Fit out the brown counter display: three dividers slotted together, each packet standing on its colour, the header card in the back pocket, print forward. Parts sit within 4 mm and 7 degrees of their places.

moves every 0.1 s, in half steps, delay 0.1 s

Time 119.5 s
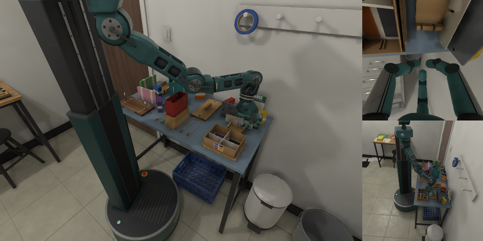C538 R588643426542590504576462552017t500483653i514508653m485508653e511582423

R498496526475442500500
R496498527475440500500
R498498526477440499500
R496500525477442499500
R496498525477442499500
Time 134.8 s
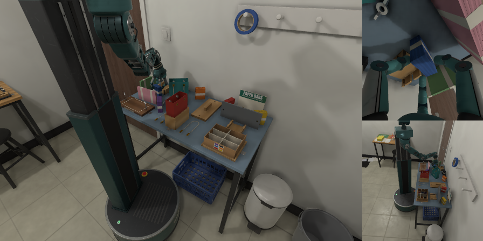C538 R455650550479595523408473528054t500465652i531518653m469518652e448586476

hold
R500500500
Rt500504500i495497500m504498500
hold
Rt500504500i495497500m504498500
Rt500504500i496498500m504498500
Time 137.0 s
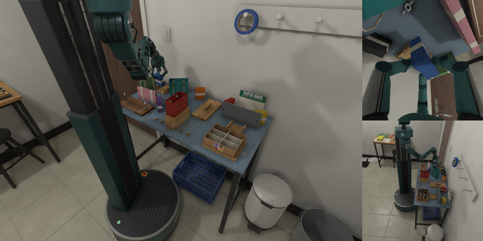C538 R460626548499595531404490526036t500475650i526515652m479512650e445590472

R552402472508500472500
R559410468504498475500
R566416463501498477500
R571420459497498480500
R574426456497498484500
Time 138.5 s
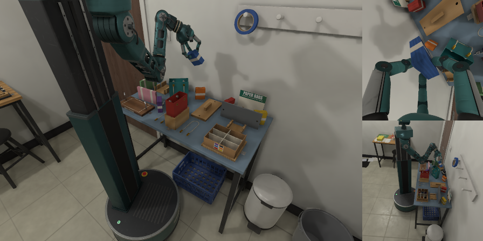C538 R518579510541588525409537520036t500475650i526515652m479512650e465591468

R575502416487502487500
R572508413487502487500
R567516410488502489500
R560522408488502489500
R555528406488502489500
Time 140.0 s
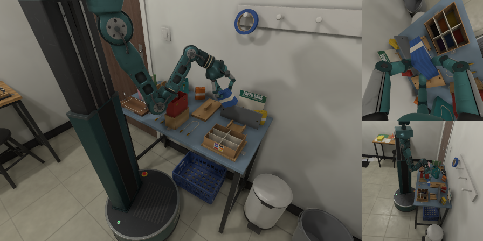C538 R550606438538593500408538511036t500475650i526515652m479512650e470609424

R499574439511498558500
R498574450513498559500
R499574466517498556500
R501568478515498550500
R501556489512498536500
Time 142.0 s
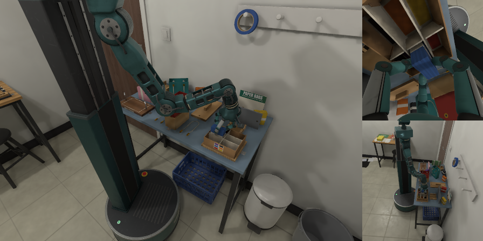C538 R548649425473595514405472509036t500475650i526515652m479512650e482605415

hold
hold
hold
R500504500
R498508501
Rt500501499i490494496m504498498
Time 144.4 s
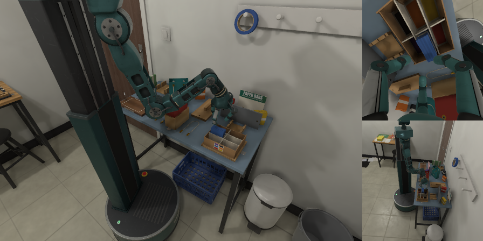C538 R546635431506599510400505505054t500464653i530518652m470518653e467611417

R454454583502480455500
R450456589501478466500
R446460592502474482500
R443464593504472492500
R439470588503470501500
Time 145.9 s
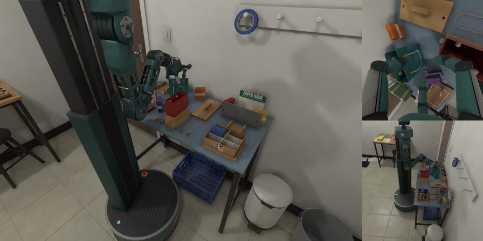C538 R493615491522591534431539439054t500465653i530518652m469518653e447613416

R401536539493464511500
R410552532489466512500
R422566526483468512500
R445576518480472511500
R467578513482476508500
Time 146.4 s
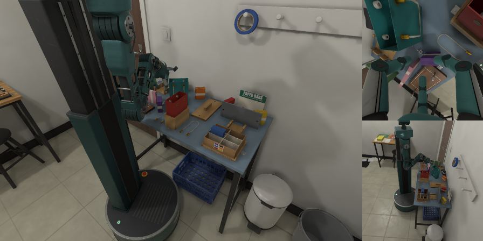C538 R469626500505595530451528418054t500465653i530518652m469518653e446613415

R484564508487484504500
R494546502492490503500
R499524498496496501500
hold
R500500500
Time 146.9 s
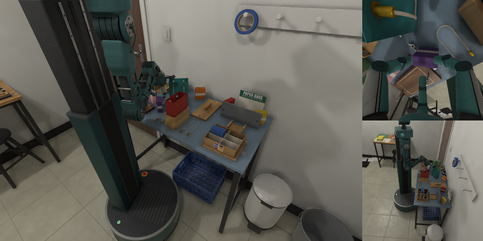C538 R464640502498598519461517409054t500465653i530518652m469518653e446613415

hold
R501502502
R503512501500502500500
R504522501
R502532499500502500500
R502538499
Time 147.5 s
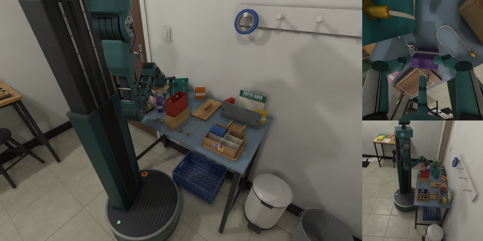C538 R464643502498598519460517410054t500465653i530518652m469518653e446613415

R500536500
R500528500
R500514500
R500506500
hold
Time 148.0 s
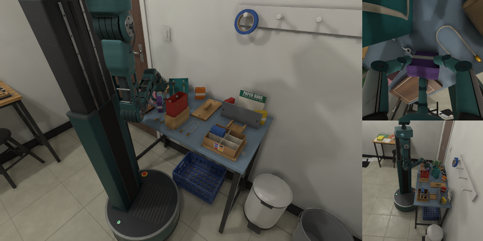C538 R464650502498598519460517410054t500465653i530518652m469518653e445613412

Rt500503500i498499500m503498500
Rt500505500i496498500m505497500
Rt500505500m505497500
Rt500505500i496498500m505497500
Rt500504500i496498500m501499499
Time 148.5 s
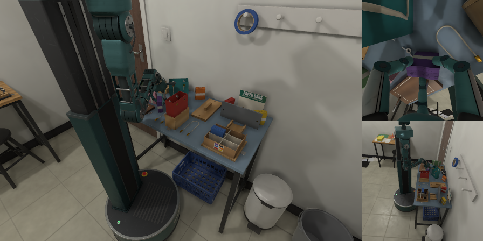C538 R464650502498598519460517410045t500469653i527516652m473515653e445613412

Rt500503499i495497499m506496498
Rt500507497i491495496m512493495
Rt500509496i489494494m516491493
Ri490494495m514492494
Rm514492494
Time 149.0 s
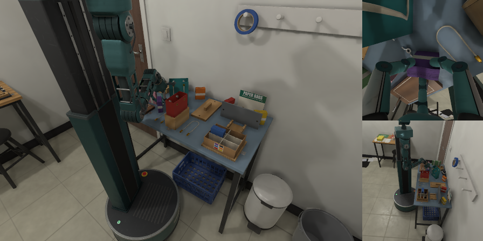C538 R464650502498598519460517410037t500474651i522513650m474515652e445613412

Ri491495497
hold
hold
R500478500499502498500
R500454500499506496500
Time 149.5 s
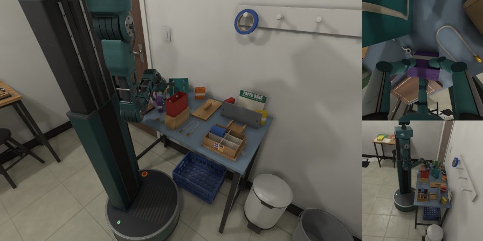C538 R464650502498598519460517410036t500475651i521512650m474515652e445613412

R500428500499514492500
R502412499499520485500
R506396500501526483500
R510388499503530484500
R516384497504534486500
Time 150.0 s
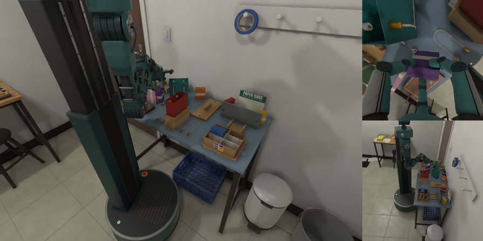C538 R466629502511597519448522418036t500475651i521512650m474515652e446613419

R526384496504536488500
R538388494507538489500
R548394492508540491500
R563404487506542494500
R576414483507542496500
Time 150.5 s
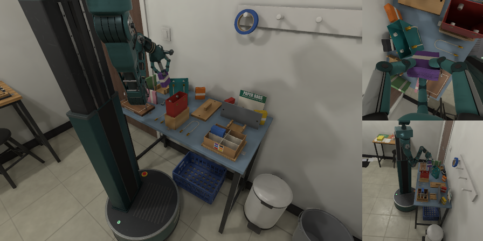C538 R475601500526595519427532440036t500475651i521512650m474515652e446609441

R589430476507544496500
R597444469509546495500
R604464463508546493500
R606480458510546492500
R606494452510548492500
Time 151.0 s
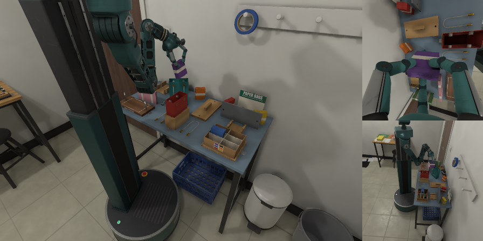C538 R499586493536592514411539475036t500475651i521512650m474515653e455601456

R602504447512548492500
R598514440512550492500
R594522435512550492500
R588528430513550494500
R583534426513548494500
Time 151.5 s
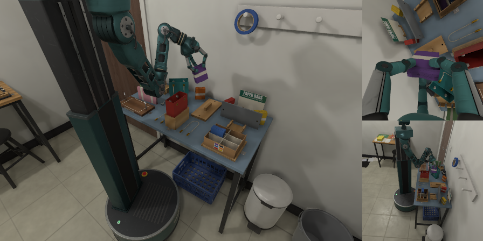C538 R525589477546589505412544519036t500475651i521512650m474515653e465603450

R575538422514546491500
R567544418515546493500
R560548414514546497500m515491494
R555550412513546502500
R546556411511546509500
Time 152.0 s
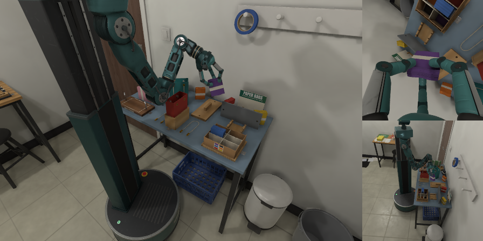C538 R543600456549587496430542558036t500475651i521512650m474515653e470606439

R538564413511544515500
R530572418511542521500
R521580425511540526500
R514586442510536528500
R509584463507530527500
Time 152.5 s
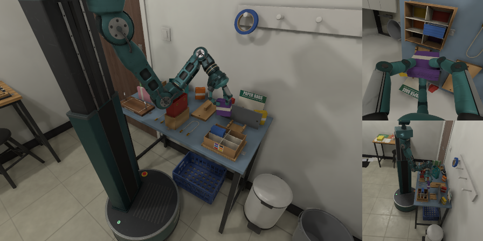C538 R551619435530595490452524584036t500475651i521512650m474515653e476606431

R502566482504522520500
R500548494502514512500
R499524498
R500508500
hold
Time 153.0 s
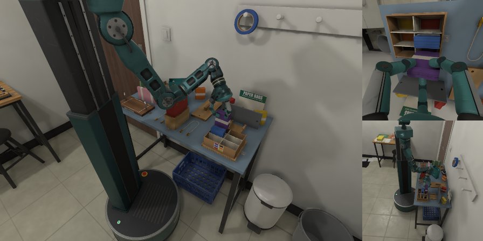C538 R551632432516598490461516591036t500475651i521512650m474515653e480605429

hold
R499506498502498499500
R499514496503496497500
R498530494
R499544498
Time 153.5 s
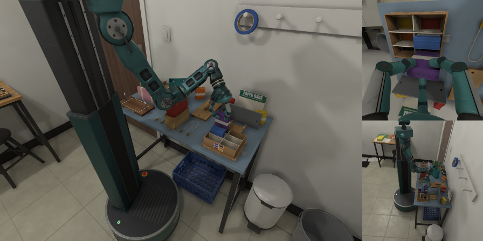C538 R551634431518598491460515590036t500475651i521512650m474515653e478606428

R501554502497500503500
R503552503493500504500
R505544503493500504500
R505534503
R503520501
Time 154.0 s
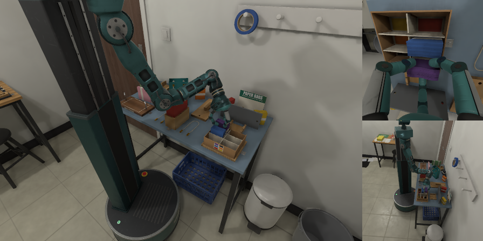C538 R552647431515598488459518590036t500475651i521512650m474515653e476606428

hold
R497500499500500500500
hold
R500500500
R502504499
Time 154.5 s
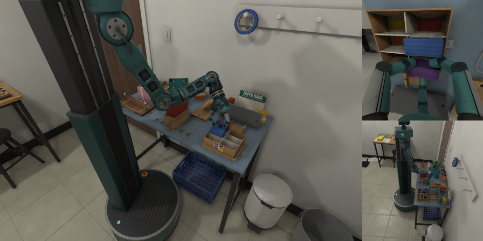C538 R552648431515598488460517590036t500475651i521512650m474515653e477606428

R501508497i493496497
Rt500502499i496498499m511494496
Rt500496501i503502501m503498499
Rt500493502i507504502m498501500
Rt500492502i508504502m498501500
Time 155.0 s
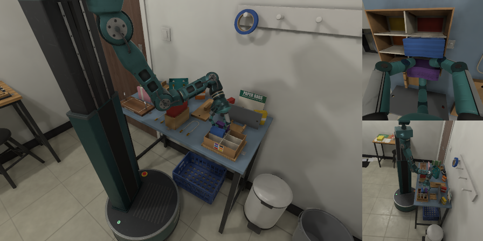C538 R552649431515598488460518590039t500473651i522513651m473515653e477606427

Rt500494501i507504502m498501500
Rt500497500i505503501
Rt500500499
Rt500501500i502501500
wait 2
R500482500
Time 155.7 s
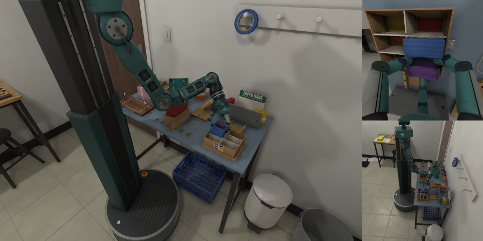C538 R552650431515598488460518590051t500467652i530518653m471517653e477606427

R500464500501500497500i499500500
R508446499509498484500
R517436501520496470500t500498500i501500500m498501500
R537426502527496461500
R556424504526498464500t500498500
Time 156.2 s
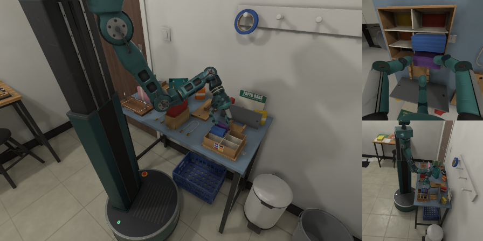C538 R554640431525597494460516590051t500467653i530517653m471517653e475607426

R577428508516502478500
R586432511504504494500i499500500
R584438512497504505500
R573446511494504506500
R553460507495504504500
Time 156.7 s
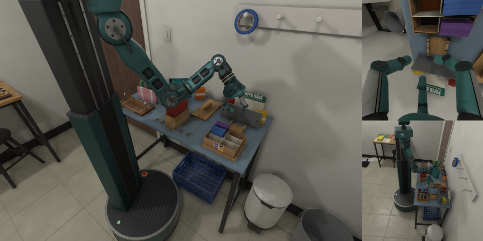C538 R572622434539592504463511592054t500465653i531518653m469518653e488601428

R535472503
R517486501
hold
hold
hold
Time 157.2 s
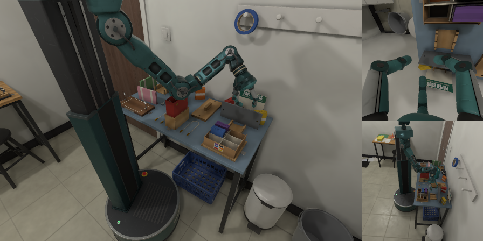C538 R581615435538593502465513593054t500465653i531518653m469518653e497594431

B500500502
B500500510
B500500521
B500500533
R499500503 B500500543
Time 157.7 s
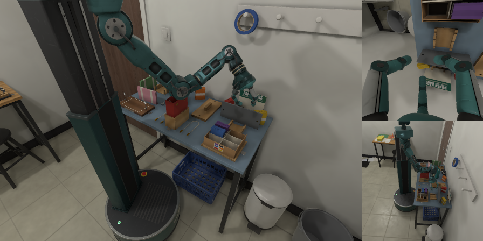C538 R580616439538593503462513592054t500465653i531518653m469518653e496594433

B500500553
R499500502 B500500561
R498500502 B500500568
B500500575
R500500502 B500500580
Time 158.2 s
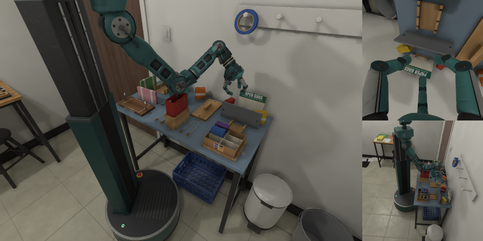C538 R574616468537593510446513583054t500465653i531518653m469518653e492594446

B500500583
B500500585
B500500586
B500500584
B500500581
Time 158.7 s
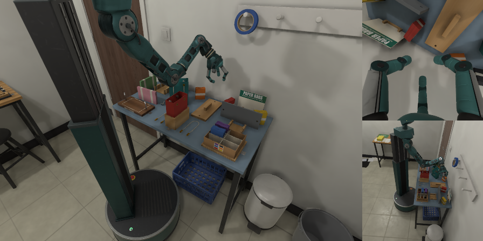C538 R553616509532593520424513564054t500465653i531518653m469518653e482594464

B500500577
B500500571
B500500563
B500500555
R501500498 B500500546
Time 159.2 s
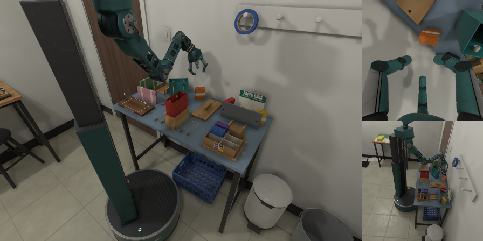C538 R525616539526593528410513541054t500465653i531518653m469518653e468594477

B500500536
R502500497 B500500525
B500500513
R504500498 B501500499
B503500480
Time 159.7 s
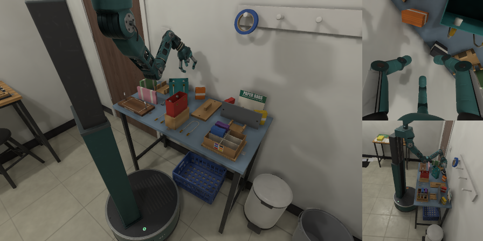C538 R510616549522593531406513531054t500465653i531518653m469518653e461594482

B505500461
R506500499 B507500448
B508500449
B506500461
B503500481
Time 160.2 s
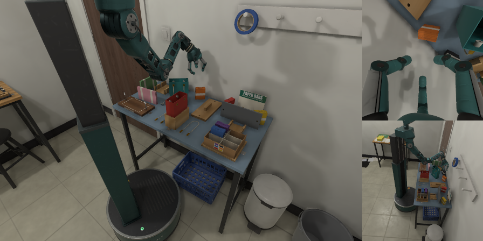C538 R529616539526593528410513542054t500465653i531518653m469518653e471594478

R495498502
hold
hold
hold
hold
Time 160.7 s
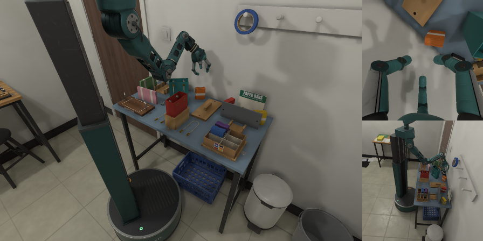C538 R533615536527592527412513545054t500465653i531518653m469518653e473594477

hold
R498500499
hold
hold
hold
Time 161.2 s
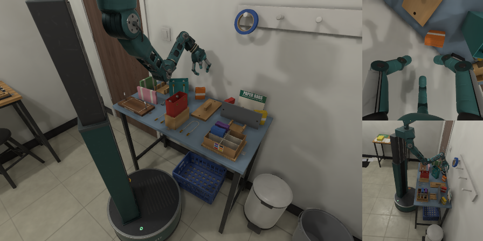C538 R533616536527593527412513545054t500465653i531518653m469518653e473594477

R503514499498500505500
R501532498497500512500
R501552498490500518500
R500568500485502520500
R500576500477504514500
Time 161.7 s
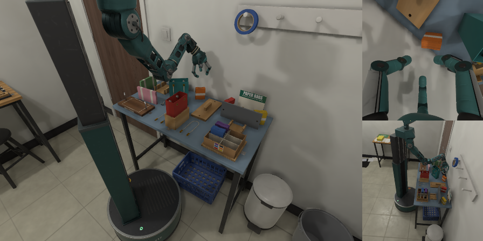C538 R533622536520595524411508545054t500465653i531518653m469518653e475593477

R499578502472506503500
R497562503476506496500
R495544502483504493500
R495526502490504493500
R497514503493502495500
